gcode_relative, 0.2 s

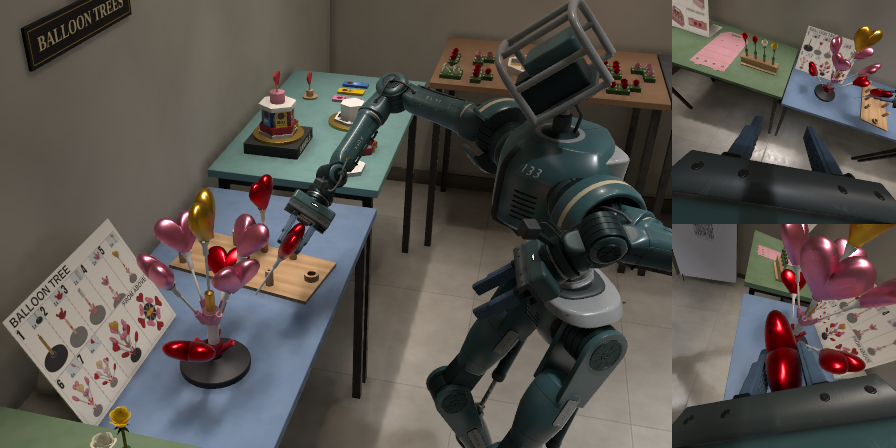R 572 -199 239, 65 60 -47, 75 -43 50, 36. L 401 425 483, 72 -32 -62, -40 -91 0, 57. Base. Camera 905 1331 1217, -24 -83 -51, -96 27 1

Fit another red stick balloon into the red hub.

T1 G91 G1 X3.5 Y43.3 Z-6.9 A-1.9 B-3.6 C1.7 S34.5
